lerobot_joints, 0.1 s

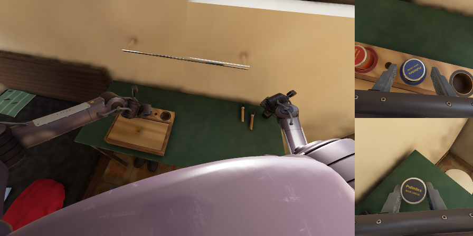R joints -16 31 28 89 -17 -65 72, 388 -645 75, 18 -54 -82, -95 -31 -1, 43. L joints 68 29 -97 88 -37 -35 111, 583 36 100, 53 -20 -82, -35 -94 0, 64. Torso joints 809. Base. Camera 121 -22 724, 49 -14 -86, -27 -96 0
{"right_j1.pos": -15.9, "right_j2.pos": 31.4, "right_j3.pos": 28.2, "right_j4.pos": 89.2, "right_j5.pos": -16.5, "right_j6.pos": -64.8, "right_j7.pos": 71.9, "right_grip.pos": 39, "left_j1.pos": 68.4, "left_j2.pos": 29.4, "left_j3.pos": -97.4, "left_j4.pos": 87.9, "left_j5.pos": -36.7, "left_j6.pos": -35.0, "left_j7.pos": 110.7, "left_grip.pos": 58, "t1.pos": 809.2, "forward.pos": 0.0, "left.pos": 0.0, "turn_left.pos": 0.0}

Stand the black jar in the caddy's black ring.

{"right_j1.pos": -15.7, "right_j2.pos": 29.0, "right_j3.pos": 32.3, "right_j4.pos": 96.2, "right_j5.pos": -20.7, "right_j6.pos": -70.3, "right_j7.pos": 70.3, "right_grip.pos": 30, "left_j1.pos": 69.5, "left_j2.pos": 34.4, "left_j3.pos": -94.2, "left_j4.pos": 95.6, "left_j5.pos": -42.6, "left_j6.pos": -37.8, "left_j7.pos": 115.2, "left_grip.pos": 58, "t1.pos": 809.1, "forward.pos": 0.0, "left.pos": 0.0, "turn_left.pos": 0.0}
